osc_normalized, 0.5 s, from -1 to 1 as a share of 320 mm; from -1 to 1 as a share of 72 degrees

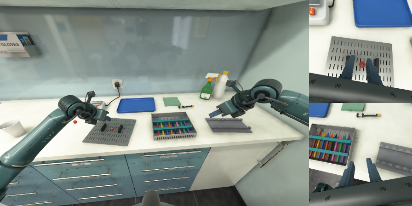R 497 -303 148, 49 23 -84, 43 -90 1, 30. L 540 249 90, 57 -14 -81, -23 -97 1, 28. Base. Head -1 34. Camera 118 -2 468, 83 -2 -55, -3 -100 0

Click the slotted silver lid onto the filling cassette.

[0.000, 0.000, 0.000, 0.000, 0.000, 0.000, 0.46, 0.004, 0.079, -0.073, 0.004, -0.001, 0.065, 0.50, 0.000, 0.000, 0.000, 0.000, 0.000]
